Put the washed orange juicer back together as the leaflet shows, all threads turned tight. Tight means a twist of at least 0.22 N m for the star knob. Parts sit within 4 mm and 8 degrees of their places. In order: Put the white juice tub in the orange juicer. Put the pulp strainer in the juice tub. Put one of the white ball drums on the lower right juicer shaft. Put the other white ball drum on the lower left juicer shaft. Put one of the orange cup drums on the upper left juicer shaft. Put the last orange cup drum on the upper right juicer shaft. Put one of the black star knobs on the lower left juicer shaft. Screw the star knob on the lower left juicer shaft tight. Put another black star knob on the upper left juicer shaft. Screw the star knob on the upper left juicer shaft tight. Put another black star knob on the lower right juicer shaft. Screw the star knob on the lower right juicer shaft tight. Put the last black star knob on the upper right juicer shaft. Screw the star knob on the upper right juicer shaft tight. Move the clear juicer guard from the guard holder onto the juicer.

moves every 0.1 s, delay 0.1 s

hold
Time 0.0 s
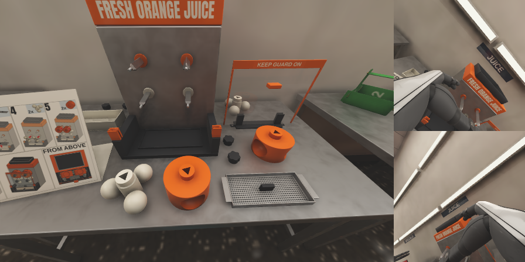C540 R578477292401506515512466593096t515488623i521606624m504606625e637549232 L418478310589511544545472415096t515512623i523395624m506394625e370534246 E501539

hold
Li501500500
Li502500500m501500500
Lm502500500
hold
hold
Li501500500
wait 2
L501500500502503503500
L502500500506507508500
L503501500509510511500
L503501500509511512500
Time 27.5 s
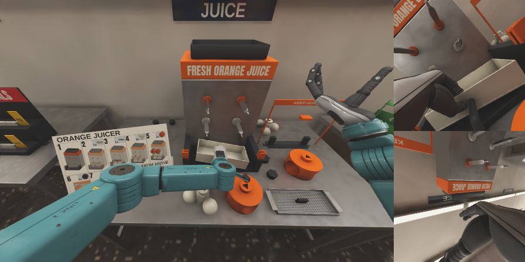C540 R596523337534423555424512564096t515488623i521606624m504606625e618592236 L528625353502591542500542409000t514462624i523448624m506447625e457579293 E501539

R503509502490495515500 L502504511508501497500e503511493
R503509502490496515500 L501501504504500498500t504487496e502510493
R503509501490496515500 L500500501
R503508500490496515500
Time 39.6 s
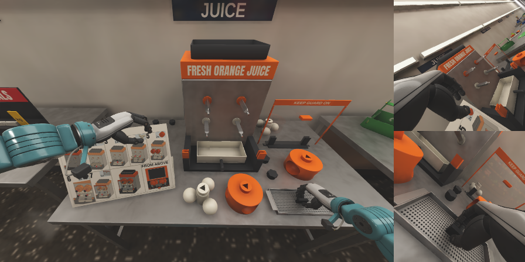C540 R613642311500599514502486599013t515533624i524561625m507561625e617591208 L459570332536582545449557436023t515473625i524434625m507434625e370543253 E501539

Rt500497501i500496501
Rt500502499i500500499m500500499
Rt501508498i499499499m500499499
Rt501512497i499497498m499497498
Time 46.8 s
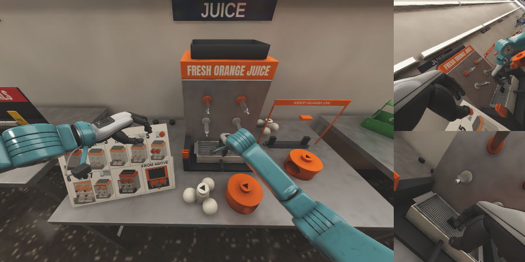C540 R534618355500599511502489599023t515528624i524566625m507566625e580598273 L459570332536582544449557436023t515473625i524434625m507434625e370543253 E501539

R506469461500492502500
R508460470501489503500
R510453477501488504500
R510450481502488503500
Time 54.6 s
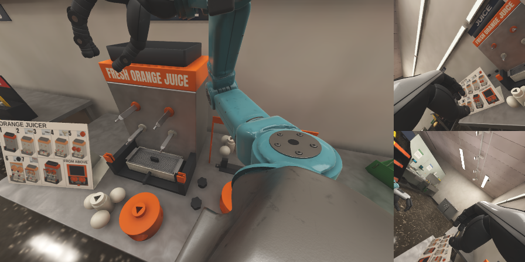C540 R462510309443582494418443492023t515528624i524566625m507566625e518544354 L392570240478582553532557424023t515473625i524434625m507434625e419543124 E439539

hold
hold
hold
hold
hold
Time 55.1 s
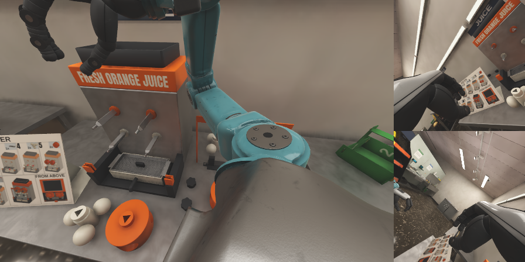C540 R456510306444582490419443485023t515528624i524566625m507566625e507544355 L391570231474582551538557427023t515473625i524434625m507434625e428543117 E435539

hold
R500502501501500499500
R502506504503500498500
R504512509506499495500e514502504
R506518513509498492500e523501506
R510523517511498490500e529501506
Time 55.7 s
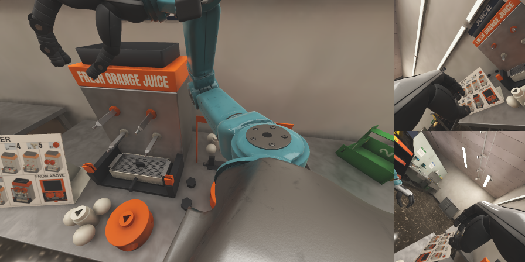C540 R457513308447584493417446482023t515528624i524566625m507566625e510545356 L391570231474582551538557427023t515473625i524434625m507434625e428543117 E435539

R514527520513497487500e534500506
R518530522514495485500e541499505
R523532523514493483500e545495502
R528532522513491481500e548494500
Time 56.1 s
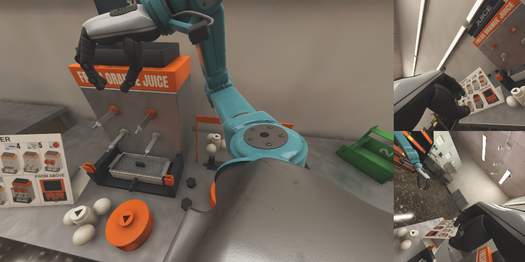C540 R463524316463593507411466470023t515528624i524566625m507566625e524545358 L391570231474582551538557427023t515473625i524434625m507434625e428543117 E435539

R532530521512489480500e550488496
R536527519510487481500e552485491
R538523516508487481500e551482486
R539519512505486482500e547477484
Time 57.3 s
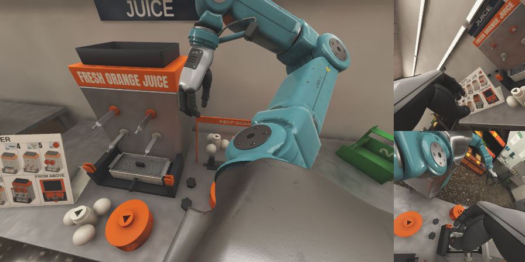C540 R506544329514597522440526424023t515528624i524566625m507566625e576517337 L391570231474582551538557427023t515473625i524434625m507434625e428543117 E435539

R507497498498496498500e505485487
R504498498499498499500e503492492
R502499499e502497497
Re501499499
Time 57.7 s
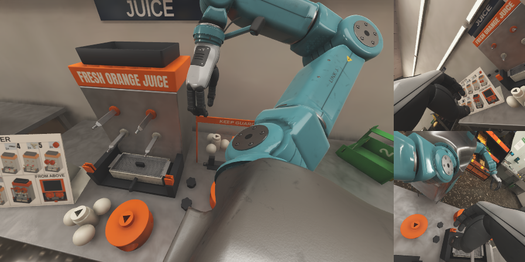C540 R509542328516597519445525420023t515528624i524566625m507566625e578511332 L391570231474582551538557427023t515473625i524434625m507434625e428543117 E435539

hold
hold
R500495513501503502500t500498500i500501500m500502500
R501491528503507504500t500493500i500507500m500507500
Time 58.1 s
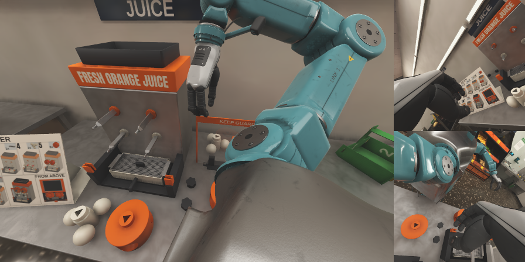C540 R509542328516597520444525421023t515528624i524566625m507566625e579511331 L391570231474582551538557427023t515473625i524434625m507434625e428543117 E435539

R504489539504510505500t500487500i500512500m500513500
R506489545505512506500t500484500i500516500m500516500e504500495
R509491547504513506500t500487500i500513500m500513500e505500495
R512494548504514506500
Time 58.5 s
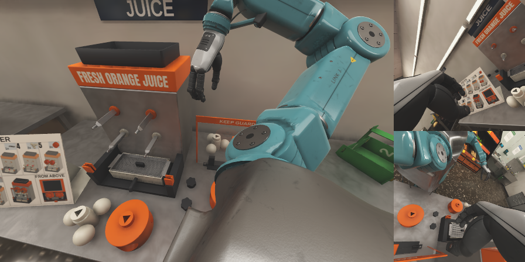C540 R511537345511597523431524432051t515514624i524580625m507580625e580512330 L391570231474582551538557427023t515473625i524434625m507434625e428543117 E435539

R516499548503515505500
R518504547502515505500
R519510545501515505500
R519516543500515505500e505507498
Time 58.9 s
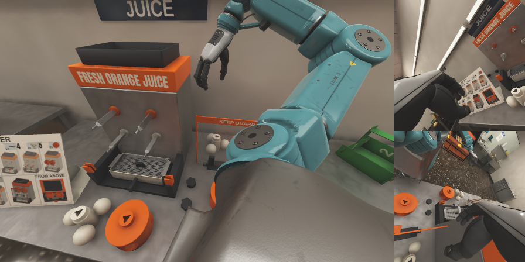C540 R518538366508597523416519449061t515509624i524585625m507585625e582514330 L391570231474582551538557427023t515473625i524434625m507434625e428543117 E435539

R519522541500515505500e505507498
R519528537499514504500e505509498
R517534533498513504500
R514538529498512504500
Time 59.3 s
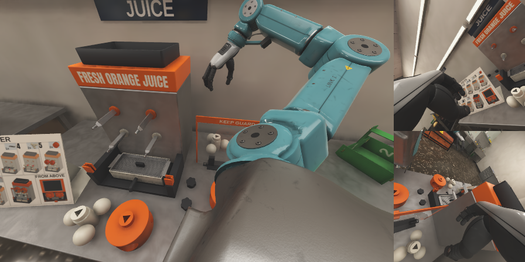C540 R526548382506598519406512468061t515509624i524585625m507585625e584518330 L391570231474582551538557427023t515473625i524434625m507434625e428543117 E435539

R512541524498511503500
R510544520497511503500
R507546516497510503500
R505548512497509503500
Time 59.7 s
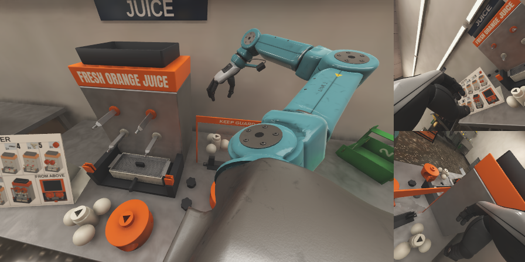C540 R531567392503599514401505484061t515509624i524585625m507585625e585524331 L391570231474582551538557427023t515473625i524434625m507434625e428543117 E435539

R503549508497509502500
R502549504496509502500
R500549500496508502500
R499549497496508501500
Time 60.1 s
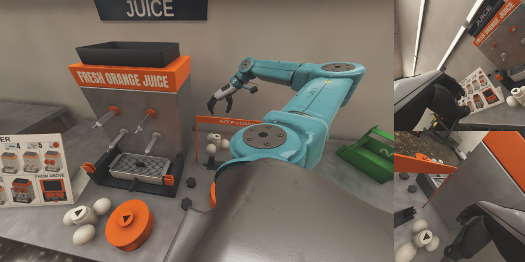C540 R532588395501600508400501497061t515509624i524585625m507585625e586530332 L391570231474582551538557427023t515473625i524434625m507434625e428543117 E435539

R498549494496508501500
R498546492496507501500
R498538491497506500500
R499528492498504500500e497502504
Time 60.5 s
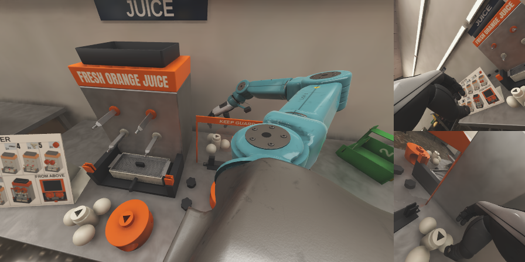C540 R531608392500600502400500508061t515509624i524585625m507585625e585535333 L391570231474582551538557427023t515473625i524434625m507434625e428543117 E435539

R499516495499502500500e498500502
hold
R500501500
hold
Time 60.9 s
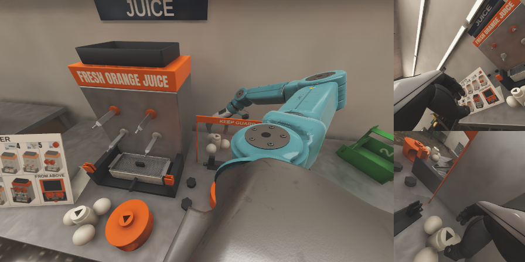C540 R531614390500600500401500510061t515509624i524585625m507585625e585535334 L391570231474582551538557427023t515473625i524434625m507434625e428543117 E435539

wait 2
R500509500
R500519499499501500500
R500523499
R499520500t500504500i500497500m500497500
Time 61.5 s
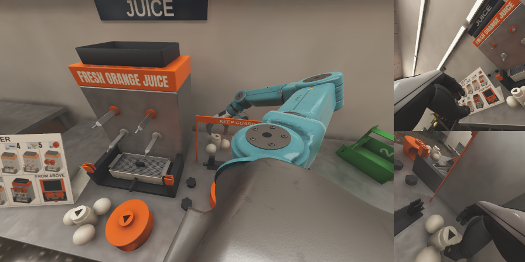C540 R531618390500600500401500511061t515509624i524585625m507585625e584537335 L391570231474582551538557427023t515473625i524434625m507434625e428543117 E435539

R500512500t500509500i500492500m500492500
R500505500t500502500i500496500m500495501
Rt501509500i500496500m500496500
Rt500501500i500498500
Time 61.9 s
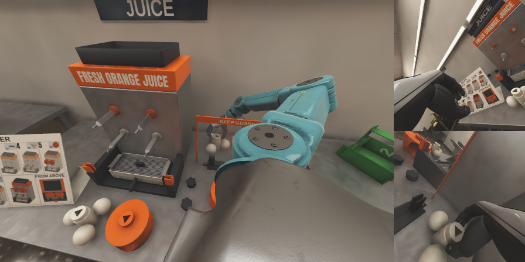C540 R531624390500600500401500511050t515514624i524580625m507579625e583539336 L391570231474582551538557427023t515473625i524434625m507434625e428543117 E435539

Rt500504500i500495500m500495500
Rt500503500i500495500
Rt500501500i500499500m500498500
Rt501514498i500494499m499495499
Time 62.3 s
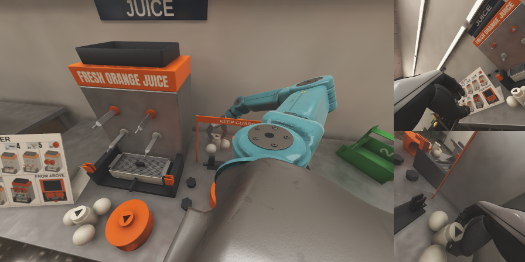C540 R531624390500600500401500511043t515517624i524576625m507576625e583539336 L391570231474582551538557427023t515473625i524434625m507434625e428543117 E435539

Rt501520496i499492499m499493498
R500500500t502527492i499487497m499488496
R500498500t503530490i498484496m500486495
R500486500
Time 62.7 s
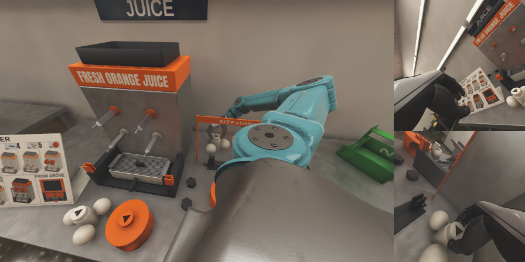C540 R531624390500600500401500511037t515522624i524574625m506574625e583539336 L391570231474582551538557427023t515473625i524434625m507434625e428543117 E435539

R500471501t503531490i498481496m500483495
R501459504502498500500
R502452507503495500500t502530490i498482496m500484495
R502450509504494500500t502528491i498484496m500486495
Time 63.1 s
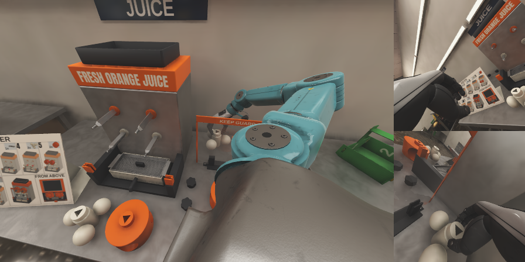C540 R531614390500600501400500510036t515522624i524574625m506573625e585536334 L391570231474582551538557427023t515473625i524434625m507434625e428543117 E435539

R502450509504493500500t502525493i498486497m500488496
R502450506504492499500t502523494i499487497
R501450503504492498500t502521495m500489497
R500451500504492498500t501520495i499488497m500490497
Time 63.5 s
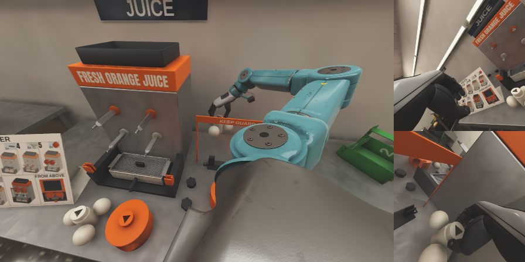C540 R532592394500600507400501499036t515522624i524574625m506573625e586531332 L391570231474582551538557427023t515473625i524434625m507434625e428543117 E435539

R498450497504492498500i498489498
R497451493504491498500t502520495i498490498m499491497
R495451488503491498500t502521495i498489498e498485498
R492453484503490497500t502522494m500490497e498484497
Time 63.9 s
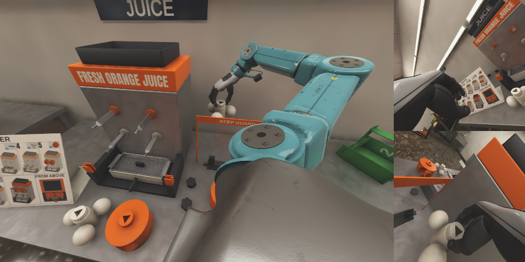C540 R532571393503599513401504487037t515521624i524573625m506573625e586526331 L391570231474582551538557427023t515473625i524434625m507434625e428543117 E435539

R490455480504490497500t502523494i499488497
R488458476503489496500i499487497m500489497
R486461473503488496500t502524493
R483466468502487496500
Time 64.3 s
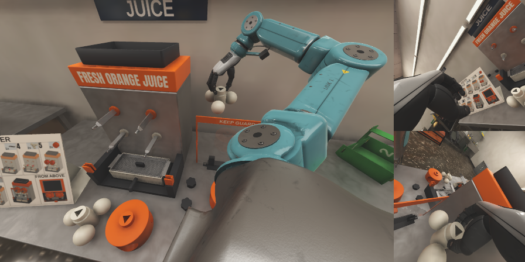C540 R528552385505598519404510473036t515521624i524573625m507573625e585520330 L391570231474582551538557427023t515473625i524434625m507434625e428543117 E435539

R481470464502486496500
R480476461501486496500e495489500
R481482458500486495500e495489499
R482489455499485495500t502523494e495492501
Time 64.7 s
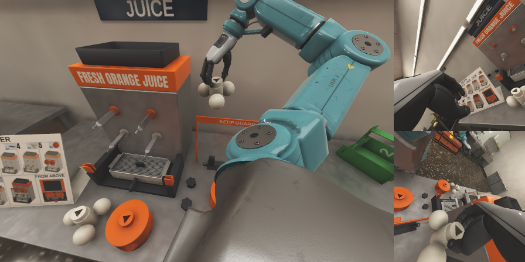C540 R520539370507597523413518454036t515522624i524573625m506573625e583516330 L391570231474582551538557427023t515473625i524434625m507434625e428543117 E435539

R482495454499485495500e495494502
R484500454498485495500e495495503
R487505453496486494500e495497504
R490509452495487494500t501522494i498488497e496498504
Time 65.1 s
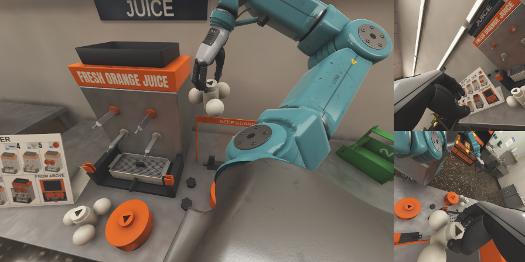C540 R513536351510596524427524436036t515522624i524573625m506573625e581513330 L391570231474582551538557427023t515473625i524434625m507434625e428543117 E435539

R493511454495487494500e496499504
R496510461495489496500e496500503
R498509471495493497500
R499505484497496498500
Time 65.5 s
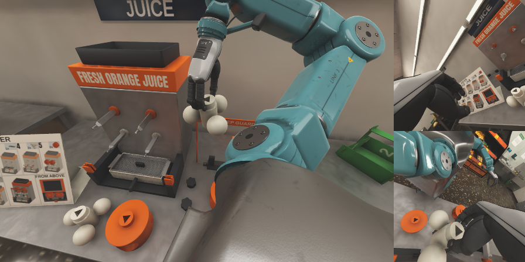C540 R510541332515597521442526423036t515522624i524573625m506573625e579512331 L391570231474582551538557427023t515473625i524434625m507434625e428543117 E435539

hold
hold
hold
B500501498
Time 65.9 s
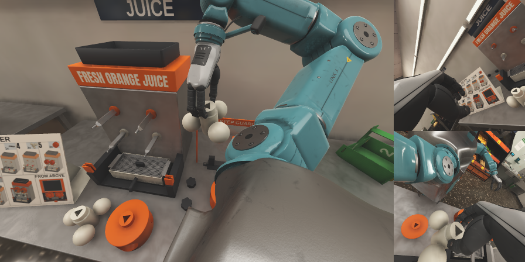C540 R510542327516597519445525420036t515522624i524573625m506573625e578512332 L391570231474582551538557427023t515473625i524434625m507434625e428543117 E435539

B501505493
B502510485
B503515477
B504519470
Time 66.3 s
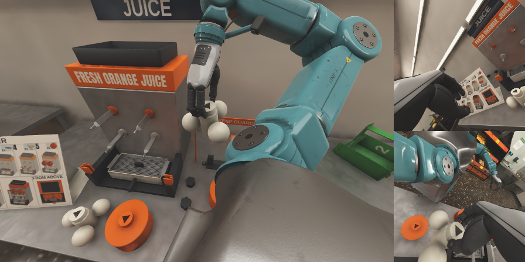C540 R510542328516597519445525420036t515522624i524573625m506573625e578512332 L391570231474582551538557427023t515473625i524434625m507434625e428543117 E435539

B506524463
B507528456
B508532450
B508535444
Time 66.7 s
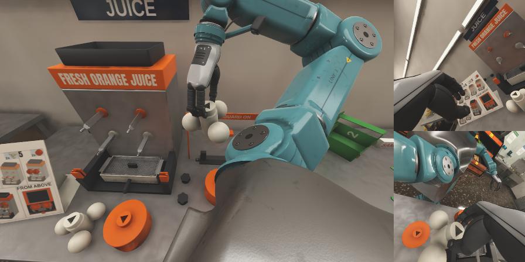C540 R510542328516597519445525420036t515522624i524573625m506573625e578512332 L391570231474582551538557427023t515473625i524434625m507434625e428543117 E435539

B509539439
B511542434
B512545430
B513546426
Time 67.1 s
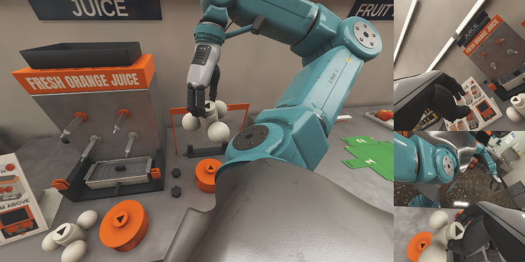C540 R509542328515597519445524420036t515522624i524573625m506573625e578512332 L391570231474582551538557427023t515473625i524434625m507434625e427543117 E435539

B513548423
B513550421
B513551420
B514551419
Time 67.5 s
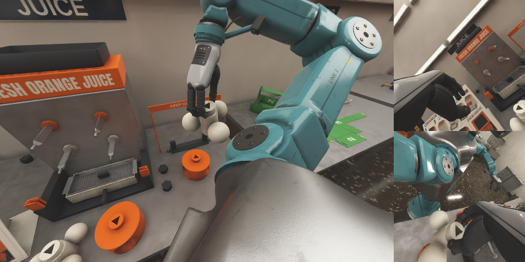C540 R510542328515597519445524420036t515522624i524573625m506573625e578512332 L391570231474582551538557427023t515473625i524434625m507434625e428543117 E435539

B514550419
B514550420
B513549422
B513548425
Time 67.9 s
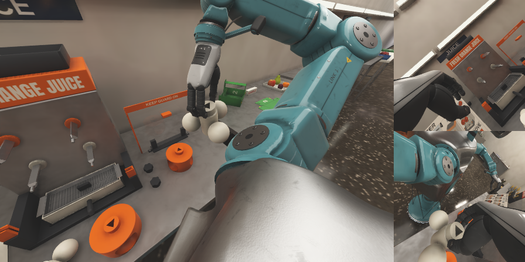C540 R510542328515597519445524420036t515522624i524573625m506573625e578512332 L391570231474582551538557427023t515473625i524434625m507434625e428543117 E435539

B512546427
B511544431
B511541435
B510538440
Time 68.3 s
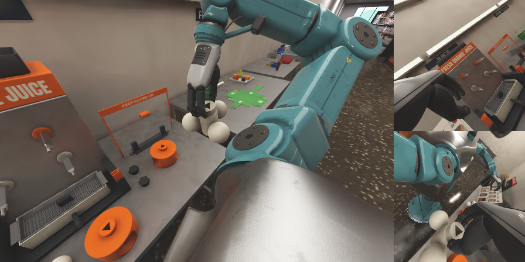C540 R510542328515597519445525420036t515522624i524573625m506573625e579512332 L391570231474582551538557427023t515473625i524434625m507434625e428543117 E435539

B508534446
B507530452
B506526458
B505522465
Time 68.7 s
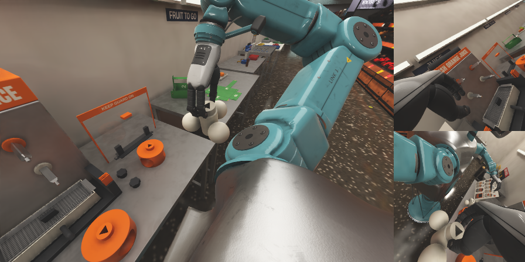C540 R510542328516597519445525420036t515522624i524573625m506573625e578512332 L391570231474582551538557427023t515473625i524434625m507434625e428543118 E435539

B504518472
B503513479
B502508487
hold
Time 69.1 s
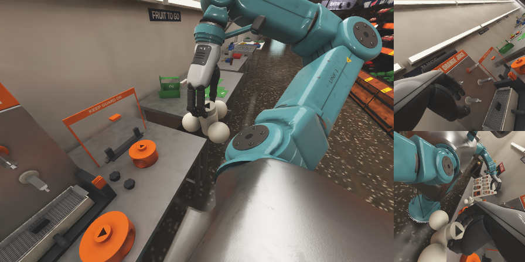C540 R510542328516597519445525420036t515522624i524573625m506573625e579512332 L391570231474582551538557427023t515473625i524434625m507434625e428543118 E435539

hold
hold
hold
hold
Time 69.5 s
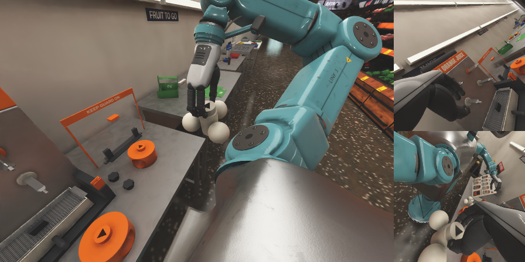C540 R510542328516597519445525420036t515522624i524573625m506573625e578512332 L391570231474582551538557427023t515473625i524434625m507434625e428543117 E435539

E501500
E514500
E539500
E571500
